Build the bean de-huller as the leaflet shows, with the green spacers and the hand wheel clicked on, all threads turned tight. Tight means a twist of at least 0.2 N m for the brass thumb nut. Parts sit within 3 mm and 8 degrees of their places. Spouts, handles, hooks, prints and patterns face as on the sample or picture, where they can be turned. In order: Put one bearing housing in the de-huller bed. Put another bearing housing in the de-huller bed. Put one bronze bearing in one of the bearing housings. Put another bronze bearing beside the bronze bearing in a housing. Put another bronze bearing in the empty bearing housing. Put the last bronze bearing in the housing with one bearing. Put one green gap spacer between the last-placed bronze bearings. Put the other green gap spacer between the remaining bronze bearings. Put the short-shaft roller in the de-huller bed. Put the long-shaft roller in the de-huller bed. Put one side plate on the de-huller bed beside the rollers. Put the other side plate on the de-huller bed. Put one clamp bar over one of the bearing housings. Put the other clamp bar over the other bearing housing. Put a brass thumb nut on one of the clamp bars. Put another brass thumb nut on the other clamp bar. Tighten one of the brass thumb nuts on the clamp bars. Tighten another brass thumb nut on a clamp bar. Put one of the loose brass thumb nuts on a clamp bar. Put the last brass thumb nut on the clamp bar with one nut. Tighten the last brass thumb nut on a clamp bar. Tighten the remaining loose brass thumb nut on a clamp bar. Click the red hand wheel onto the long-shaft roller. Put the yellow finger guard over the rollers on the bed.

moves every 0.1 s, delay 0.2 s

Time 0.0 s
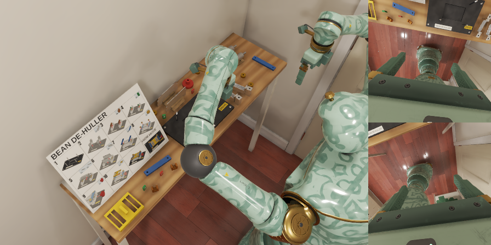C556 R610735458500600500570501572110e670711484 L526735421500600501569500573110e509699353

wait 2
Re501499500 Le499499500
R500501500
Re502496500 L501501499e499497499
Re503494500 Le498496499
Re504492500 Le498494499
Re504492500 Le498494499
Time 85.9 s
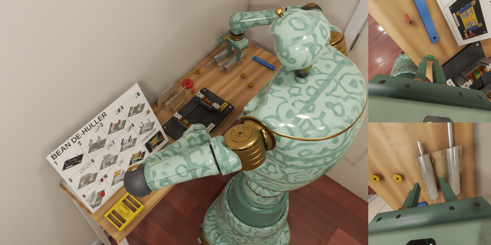C556 R559807550501600501435500576047e626733533 L497810415469594517500482598014e469735353

L498502496492504528500e550557494
L499507496492503524500e542542497
L500515497495502513500e525523498
L501517498e511509498
L500513499e505503498
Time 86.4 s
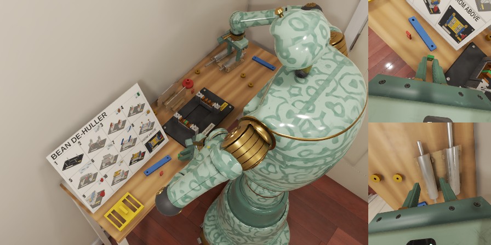C556 R559807550501600501435500576047e626733533 L496811414432573511512497599014e491765350

L501507499e504502498
L501504499500500500500e504502498
L500503500e504502498
L500503500e505502497
Le504502498
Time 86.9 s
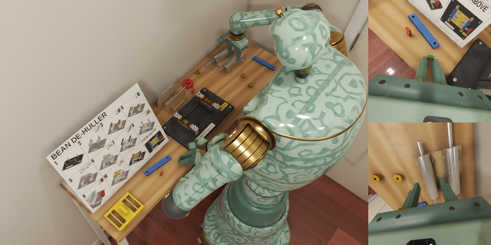C556 R559807550501600501435500576047e626733534 L497816414430571510513499599014e495768349

hold
hold
hold
L500500500500500500510
L500500500500500500506
hold
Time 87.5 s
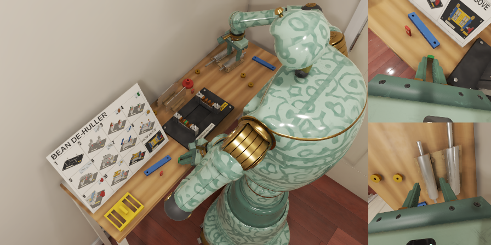C556 R559807550501600501435500576047e626733533 L497817414430571510513499599014e496769348

hold
L502496499
L507488499e513507493
L509484499499500495509e517508489
L506485499498500485500e511503486
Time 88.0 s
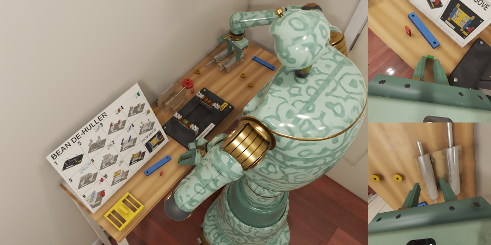C556 R559807550501600501435500576047e626733533 L497817414430571510513499599020e496769348

L500489499497500475500e503496486
L495495500496500467500e489488489
L492498501495501463500
L490498501495501461500
L492498501496500468500
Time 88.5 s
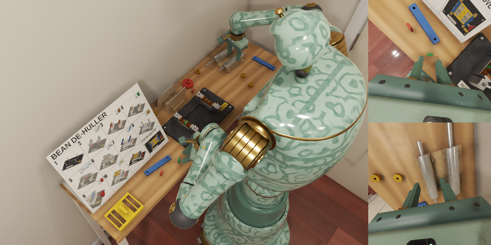C556 R559807550501600501435500576047e626733533 L498811413458590506513499599029e499769341

L496498501498499483500
L499499500
L500499499500500499500
hold
hold
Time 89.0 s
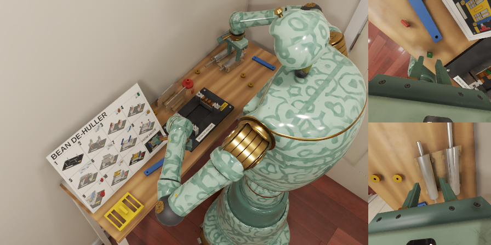C556 R559807550501600501435500576047e626733533 L495810414500600501513499599029e490761341

L498508500500498501500
L497515500500497502500
L498514500500498501500
L499510500
L500506500
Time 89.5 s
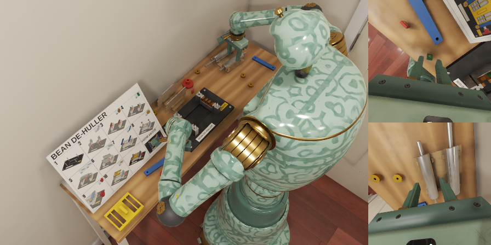C556 R559807550501600501435500576047e626733533 L495813414499600501511499599029e491762341

L500504500
hold
hold
hold
L501500499500500500484
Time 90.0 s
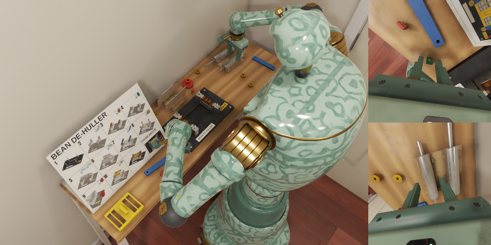C556 R559807550501600501435500576047e626733533 L494817414499600501510499599029e493763341

hold
hold
L500499500
hold
hold
L500500500
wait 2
L501485500500501500500
L502469503500503500500
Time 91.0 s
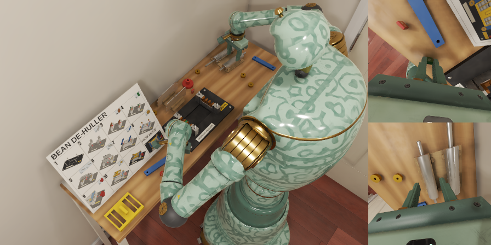C556 R559807550501600501435500576047e626733533 L494817414499600501510499599015e493763341

L505456511500507500500
L509451521500510500500
L516460536500511500500
L521476549500512500500
L525488557500513500500
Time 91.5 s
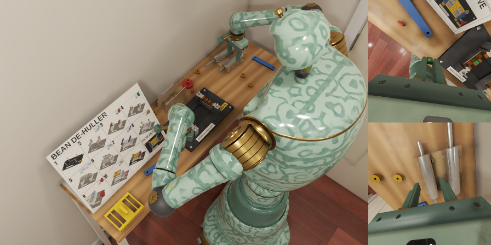C556 R559807550501600501435500576047e626733533 L497798421499600502521499598015e484758348

L526496559500513500500
L526499559500513500500
L527500559500513500500
L527500558501513500500e527504558
L526500559501513500500e534505554
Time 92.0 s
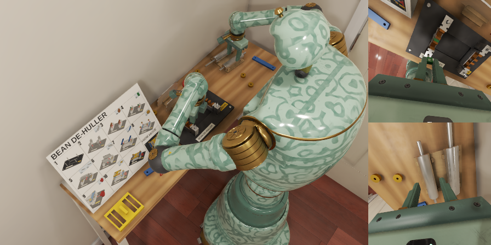C556 R559807550501600501435500576047e626733533 L510793451499600501544500590015e482757383

L526504558502512500500e540505550
L524509555502510500500e543504543
L517518538501508500500
L510522521501505500500
L504516508
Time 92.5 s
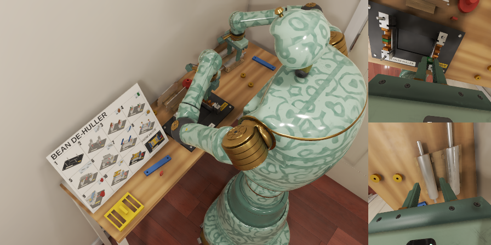C556 R559807551501600501435500576047e626733533 L524796481499600501562500579015e500758411

L501507502502501500500
hold
L500500499
hold
L499500497
